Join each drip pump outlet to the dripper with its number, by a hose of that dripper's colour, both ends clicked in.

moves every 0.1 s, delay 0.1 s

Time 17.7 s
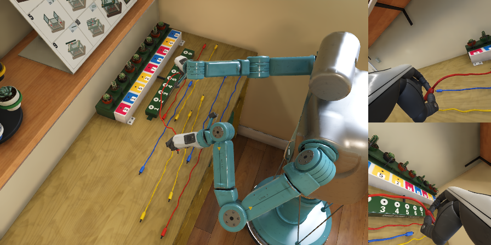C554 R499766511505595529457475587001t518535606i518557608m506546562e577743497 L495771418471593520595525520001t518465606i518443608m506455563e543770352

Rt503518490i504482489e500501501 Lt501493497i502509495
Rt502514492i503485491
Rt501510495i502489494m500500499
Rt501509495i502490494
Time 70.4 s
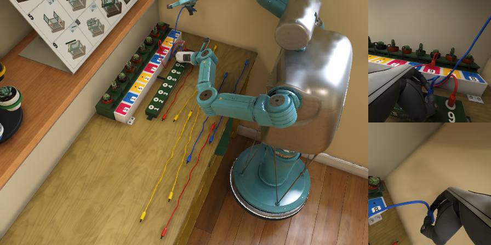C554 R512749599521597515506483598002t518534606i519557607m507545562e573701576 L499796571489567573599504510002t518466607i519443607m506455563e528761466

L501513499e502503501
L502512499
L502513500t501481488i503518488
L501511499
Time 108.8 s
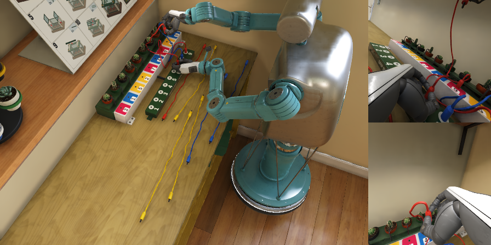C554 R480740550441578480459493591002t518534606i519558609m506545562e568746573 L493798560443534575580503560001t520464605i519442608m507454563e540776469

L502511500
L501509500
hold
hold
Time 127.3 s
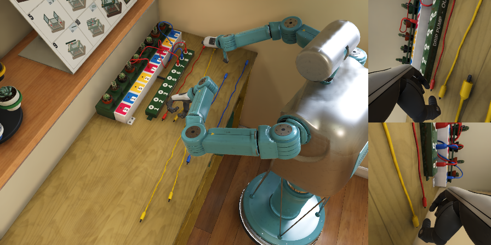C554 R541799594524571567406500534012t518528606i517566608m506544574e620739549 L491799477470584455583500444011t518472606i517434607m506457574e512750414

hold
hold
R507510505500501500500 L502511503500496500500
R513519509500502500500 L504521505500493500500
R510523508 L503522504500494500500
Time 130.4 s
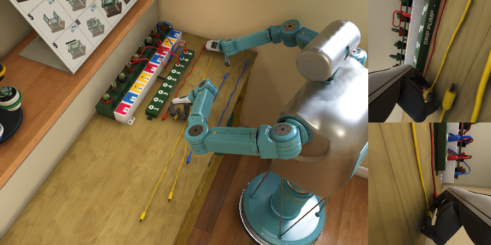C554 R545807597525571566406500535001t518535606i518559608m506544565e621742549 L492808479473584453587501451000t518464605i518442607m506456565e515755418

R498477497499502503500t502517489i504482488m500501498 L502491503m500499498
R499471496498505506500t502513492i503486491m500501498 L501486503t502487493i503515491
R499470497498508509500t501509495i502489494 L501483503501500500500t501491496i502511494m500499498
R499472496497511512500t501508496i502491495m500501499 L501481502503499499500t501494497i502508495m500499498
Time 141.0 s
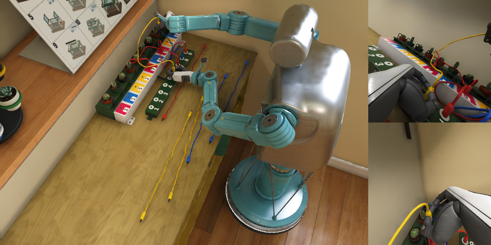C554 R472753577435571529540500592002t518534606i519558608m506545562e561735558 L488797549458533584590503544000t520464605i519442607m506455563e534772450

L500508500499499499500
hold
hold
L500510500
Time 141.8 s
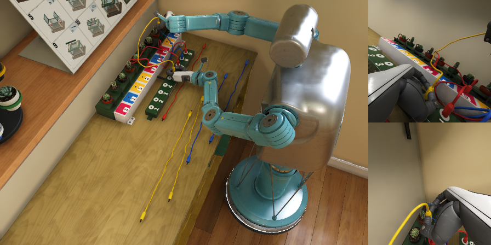C554 R472753577435571529540500592002t518534606i519558608m506545562e561735558 L488797549457533584590504544000t520464605i519442607m506455563e534772451

L500510499
hold
hold
R504512512 L500505499t500486493i502515492
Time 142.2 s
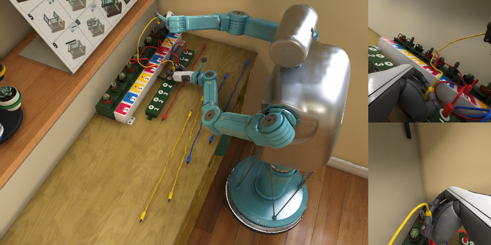C554 R472753577435571529540500592002t518534606i519558608m506545562e561735558 L488797549457533584590504544000t520464605i519442607m506455563e534772450

R509524524500500499500 L500501499t500495498i501506498
R513532532500500498500e516514521 L500501500t500501500i500500499e496498499
R514533532501500498500e518513520 L500500500i499499500
R514534533501500498500e518514518 L502494495t500502500i499498500
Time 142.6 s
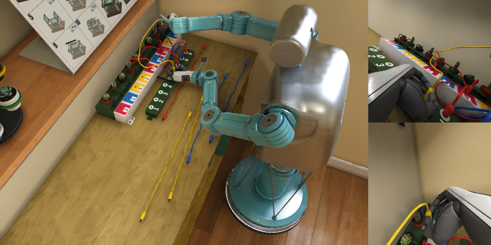C554 R476763587437572529540499591002t518534606i519558608m506545562e565739564 L488797549457534584590503544002t520465605i519441607m506455563e533772450

R514532532 L506484489t501502501i500498500
R512528526500500499500 L507471486t500506500i500494500m500501502
R509521520500500499500 L507461485499501500500t498510501i499489500m500501505e482493484
R505512512 L505455481495501500500t497513500i498486500m500500506e476483484
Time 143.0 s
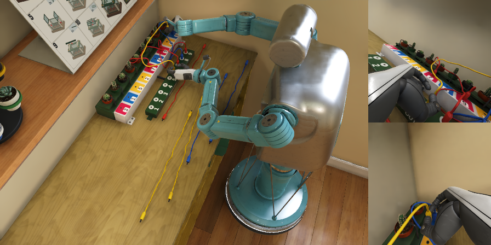C554 R481776599438573529540497592002t518534606i519558608m506545562e572745570 L491788544457534584590503544008t520469606i519437608m506455564e529772445

L501455476490502499500t496511501i498489500m500500506e474479482
L495465465488503499500t498507500m500500506e474483473
L490479454487503499500i499498500m500501505e475488463
L487488449487502499500e478490457
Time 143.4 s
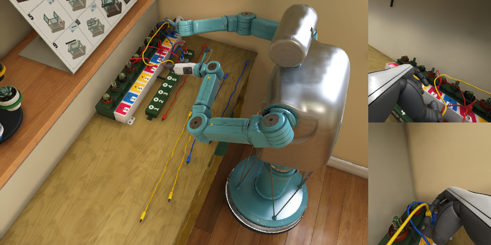C554 R482778602438573529540497592002t518534606i519558608m506545562e574746571 L490772531461546579591508540027t516482606i517424608m506456571e518765437

L486492448488502499500e482489454
L486494447488502499500m500500501e485488452
L486495447487503499500e488487452
L486495448487503499500e492485452
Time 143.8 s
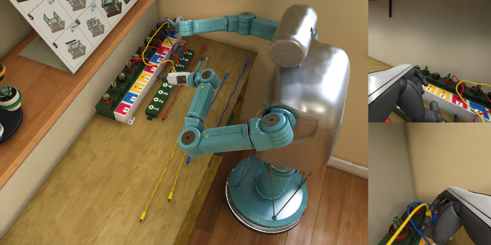C554 R482778602438573529540497592002t518534606i519558608m506545562e574746571 L484769508464561571593514535027t516482606i516424608m506456574e510761417

L486494448488502499500e495483452
L487495448488502499500e499481452
L486495448487502499500e502481452
L486494448487502499500e506480453
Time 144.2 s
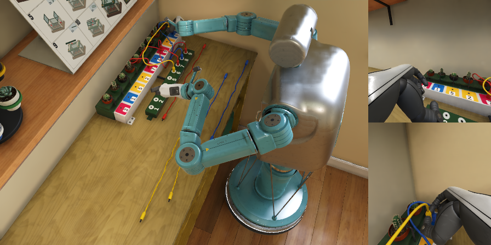C554 R482778602438573529540497592002t518534606i519558608m506545562e574747571 L478767485467573560594519529027t516482606i516424608m506456574e507754396

L486494449488502499500e510479453
L486494449488502499500e513477454
L487495449488503499500
L488495452489502499500
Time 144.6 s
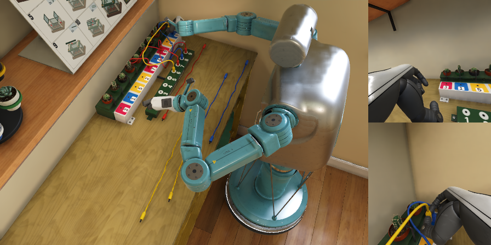C554 R482778601438573529540497592002t518534606i519558608m506545562e574746571 L472765462469583546595523521027t516482606i516424608m506456574e511744376

L489495459490502499500
L493497476494501499500
hold
hold
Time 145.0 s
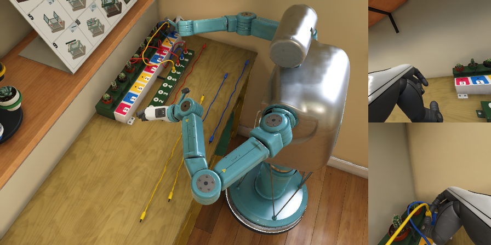C554 R482778601438573529540497592002t518534606i519558608m506545562e574747571 L468763448471588538596524516027t516482606i516424608m506456574e518738362

hold
L500500500
hold
R499506496
R496515490501500502500
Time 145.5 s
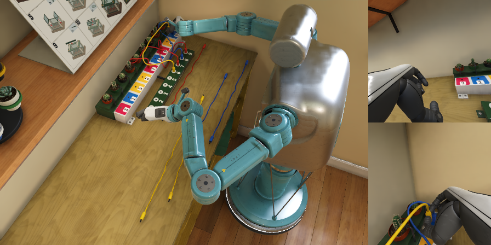C554 R482778601438573529540497591002t518534606i519558608m506545562e574747571 L468763448471588537596524516027t516482606i516424608m506456574e518738362

R495520489502500503500
R497519494502500502500
R499514497501500501500
R499507495500500501500
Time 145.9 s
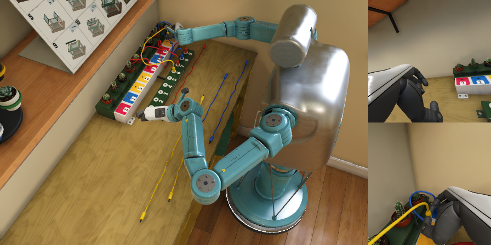C554 R481786598436570531540496591002t518534606i519558608m506545562e573751568 L468763448471588537596524516027t516482606i516424608m506456574e518738362

R497501493t501509495i502490494m500500501
R496500492
R497500494
hold
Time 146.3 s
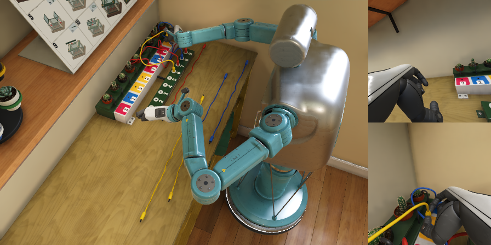C554 R479787595436570531540497591002t518534606i520558608m506545563e572752567 L468763448471588537596524516027t516482606i516424608m506456574e518738362

hold
hold
R500502500
R500504500
R500507499
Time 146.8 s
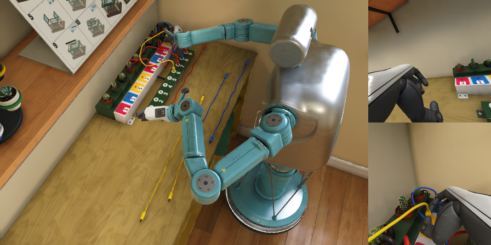C554 R479787595436570531540497591002t518535606i520558608m506545563e571752566 L468763448471588537596524516027t516482606i516424608m506456574e518738362

R500507499
R500506500
Rt500511495i500488494
Rt501513493i501486492
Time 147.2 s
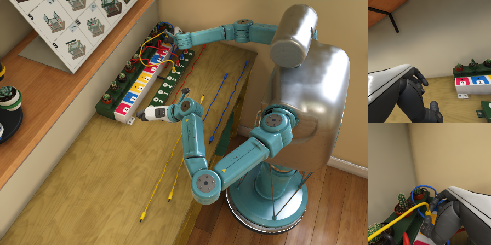C554 R479788595435570531540497591002t518534606i521558608m506545563e571753566 L468763448471588538596524516027t516482606i516424608m506456574e518738362

Rt501515492i502484491
Rt501517491i504482489
Rt501519489i504481487
Rt501520488i504480486
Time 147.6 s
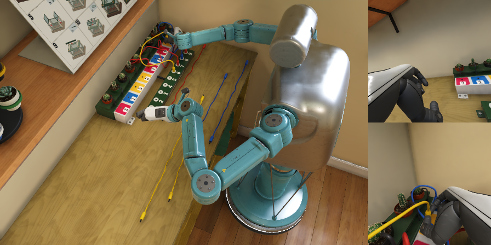C554 R479789595435570531540497591002t519534606i518558608m506545563e571753566 L468763448471588538596524516027t516482606i516424608m506456574e518738362

R500503500
R500501500i504480486
R500499500
R499497500e499495501 L500500500
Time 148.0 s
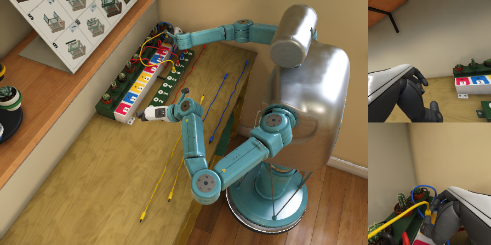C554 R479789595435570531540497591002t519534606i519558608m506545563e571753566 L468763448471588537596524516027t516482606i516424608m506456574e518738362

R499496500t502519489i504481487
Rt501515492i503485490m500500499
Rt500511495i502489493
Rt501510496i502489494
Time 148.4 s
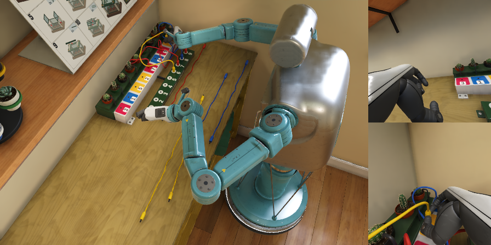C554 R479788595436570531540497591002t518535606i518558609m506545563e571752566 L468763448471588538596524516027t516482606i516424608m506456574e518738362

hold
Rt501510495
hold
hold
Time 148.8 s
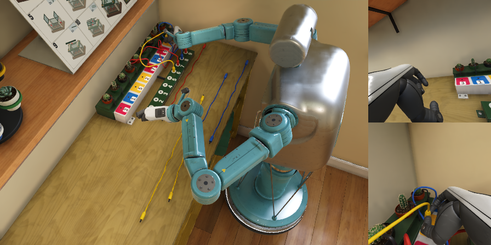C554 R479787595436570531540497591002t518535607i518557609m506545562e571751566 L468763448471588537596524516027t516482606i516424608m506456574e518738362

hold
hold
R501499501498500495500
R501498501496500491500
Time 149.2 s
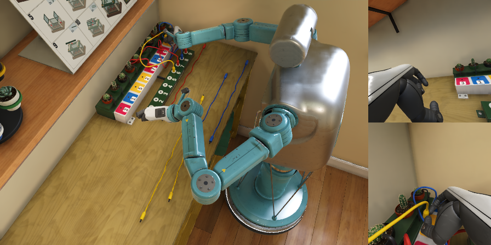C554 R479787595436570531540497591001t517535606i518557609m506545562e571751566 L468763448471588537596524516027t516482606i516424608m506456574e518738362

R501498501495500489500
R501499500495500489500
R501499500497500493500
hold
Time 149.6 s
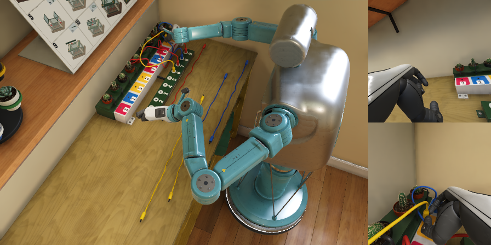C554 R480787595447581526540497592001t517535607i518557609m506545562e568748564 L468763448471588537596524516027t516482606i516424608m506456574e518738362

hold
hold
hold
R501500499500500499500
R502500499
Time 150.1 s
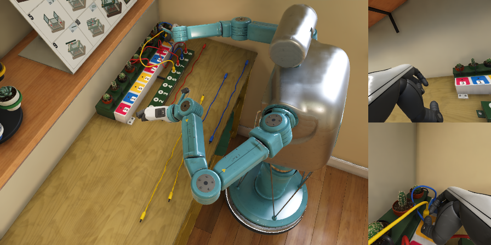C554 R480787595449582525540497592001t517535607i518557609m506545562e568748564 L468763448471588537596524516027t516482606i516424608m506456574e518738362

R501500500500500499500
hold
hold
hold
R500502499
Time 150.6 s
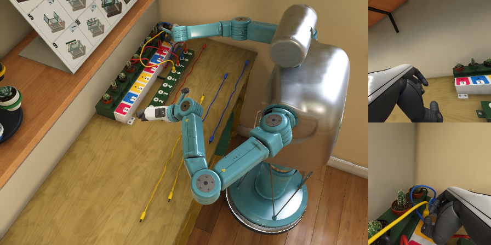C554 R481787595450583525540496592001t517535607i518557609m506545562e567748564 L468763448471588537596524516027t516482606i516424608m506456574e518738362

R499504499
R499507500
R500507500
R501507500t501511494i502490494m500500501
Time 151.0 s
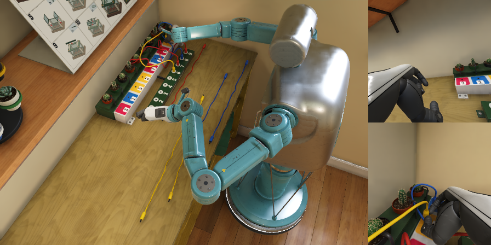C554 R480789594449582525540496592001t518535606i518556609m506545562e567748563 L468763448471588538596524516027t516482606i516424608m506456574e518738362

Rt501507496i501493496
Rt501508497i501493497
Rt500498503i500501503m500498512
Rt500502502i500498502
